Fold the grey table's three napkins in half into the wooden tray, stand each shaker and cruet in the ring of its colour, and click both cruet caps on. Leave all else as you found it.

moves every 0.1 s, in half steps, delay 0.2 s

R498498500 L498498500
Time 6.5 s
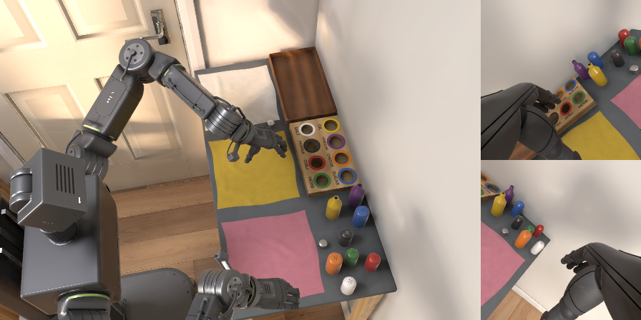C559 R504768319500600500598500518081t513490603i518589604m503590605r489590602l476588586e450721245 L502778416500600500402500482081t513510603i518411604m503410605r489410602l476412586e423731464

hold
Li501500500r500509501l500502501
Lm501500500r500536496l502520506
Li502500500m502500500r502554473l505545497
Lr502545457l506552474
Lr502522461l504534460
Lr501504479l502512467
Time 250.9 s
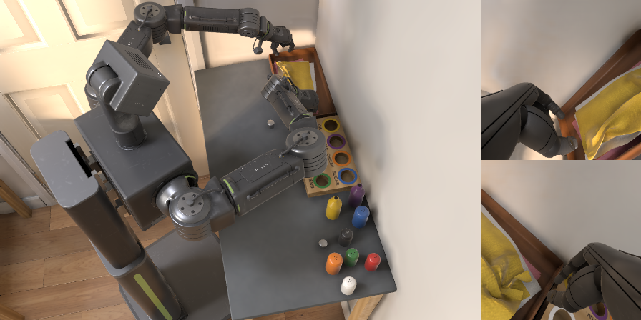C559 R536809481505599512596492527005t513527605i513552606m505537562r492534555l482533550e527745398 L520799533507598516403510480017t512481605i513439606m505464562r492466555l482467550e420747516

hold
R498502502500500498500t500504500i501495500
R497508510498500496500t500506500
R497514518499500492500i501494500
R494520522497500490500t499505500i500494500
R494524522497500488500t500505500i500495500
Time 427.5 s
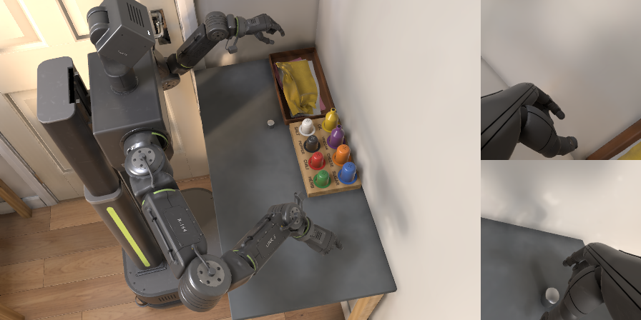C559 R541817371510598518591498458054t513494604i513585605m505536563r492534555l482533550e469745320 L514779529561579512423562486017t512481605i513439606m505464562r492466555l482467550e416812525

R496516500t500513500i500490500
R498518500t500508500i500489500
R498518500t500505500i500489500
R498516502t500502500i500496500
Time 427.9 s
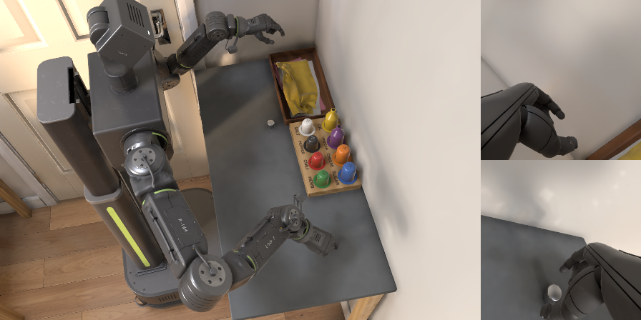C559 R541820371511598519590498457030t513511605i513571606m505536563r492534555l482533550e469746321 L514779529561579512423562486017t512481605i513439606m505464562r492466555l482467550e416812525

R498514502t500502500i500496500
R498514502t500503500
R498514500t500502500i500495499
R498512500t501509499i501488498m500500498r500500499l501500498
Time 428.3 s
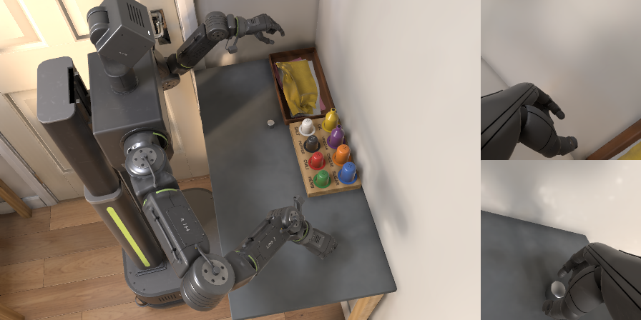C559 R541823371511598519590498457023t513515605i513564606m505536562r492534555l482533550e470746321 L514779529561579512423562486017t512481605i513439606m505464562r492466555l482467550e416812525

R498508500t500501500i500498500m500501500r500500501l501500500
Ri500503500m500500501
Ri499506501m500500501l500500501
hold
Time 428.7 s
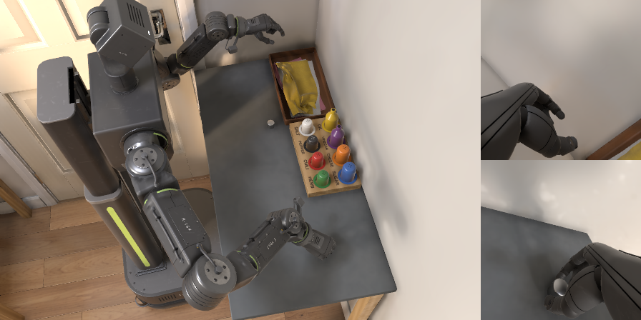C559 R541825371511598519590498457015t513519604i513557605m505537562r492534555l482533550e471747322 L514779529560579512423562486017t512481605i513439606m505464562r492466555l482467550e416812525

hold
R498500500t500506500i500494500
hold
Ri500494500
Rt500505500i500494500
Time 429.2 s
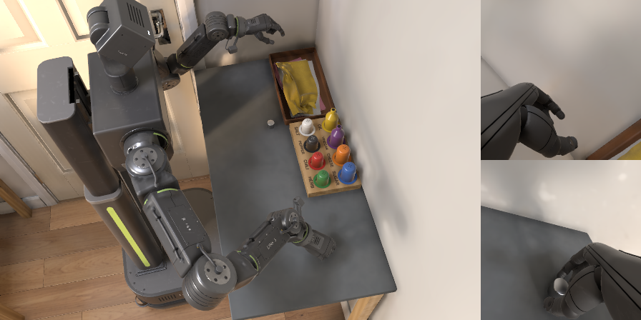C559 R541825371511598519590498457016t513519605i513559606m505536562r492534556l482533550e471747322 L514779529561579512423562486017t512481605i513439606m505464562r492466555l482467550e416812525

Ri500494500
Rt499502500
Rt500505498i501494498r500500499l500500499
R498500502t501511497i502489496m500500498r500500497l500500498
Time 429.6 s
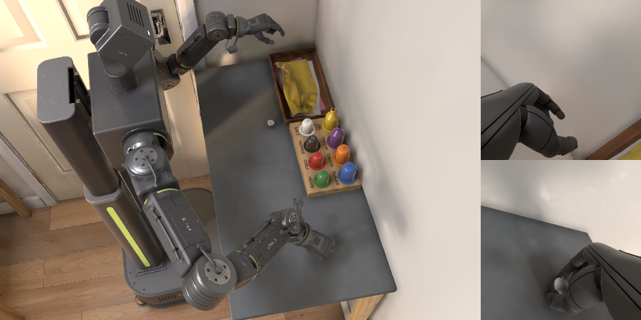C559 R541825371511598519590498457010t513523605i513554606m505536562r492534556l482533550e471747322 L514779529561579512423562486017t512481605i513439606m505464562r492466555l482467550e416812525

Rt502516495i503485494m500500497
Ri502487495l501500498
Rt501510497i501492497m500500497r500500498l501500498
Rt501506499i500496499m500500497r499500498
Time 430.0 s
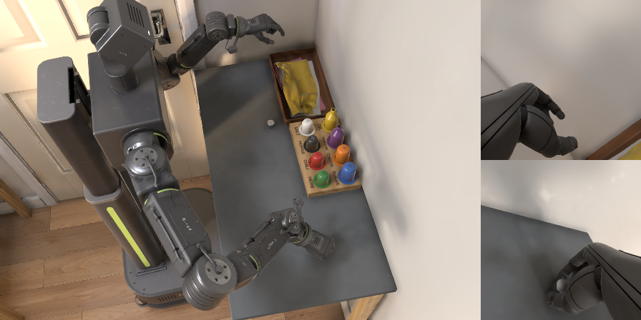C559 R541825371511598519590498457006t513525604i514551605m505537560r492534553l482533549e471747322 L514779529560579512423562486017t512481605i513439606m505464562r492466555l482467550e416812525

Rr499500498l500500498
R498498500t501505499m500500497r500500498l500500498
Ri501494499
hold
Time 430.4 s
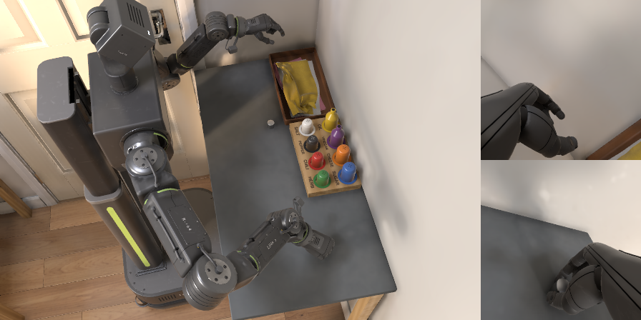C559 R541825371511598519590498457006t513525604i513552605m505537557r492534551l482533546e471747322 L514779529561579512423562486017t512481605i513439606m505464562r492466555l482467550e416812525

hold
Rm500501499r499501499l500501499
hold
hold
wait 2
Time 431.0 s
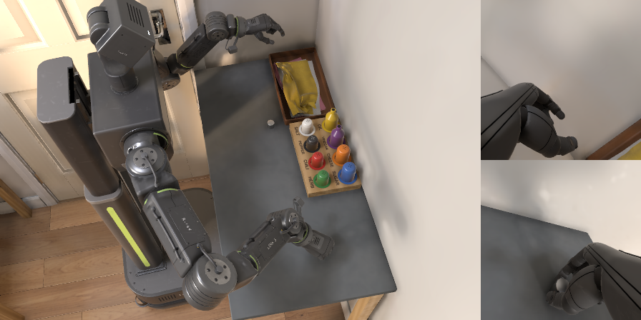C559 R541825371511598519590498457007t513525604i513552606m505538554r491534549l482534545e471747322 L514779529561579512423562486017t512481605i513439606m505464562r492466555l482467550e416812525

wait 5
Rt500503499i500497499
Rt500501500i500499500
Rt500499500i500501500
Rt500498500i500502500
Rt500498500i500502500
Rt500497500i500503500
Rt500495500i500507500m500500502r500500502l500500501
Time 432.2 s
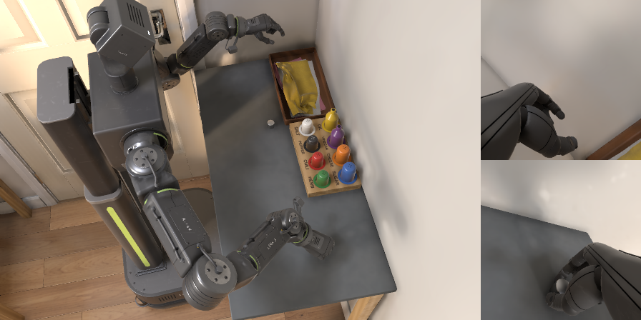C559 R541825371511598519590498457010t513523604i513554606m505538554r491534549l482534545e471747322 L514779529561579512423562486017t512481605i513439606m505464562r492466555l482467550e416812525

Rt500496500i500506500l500498502
Rm500499506l501498503
Rm500499506r500500502
hold
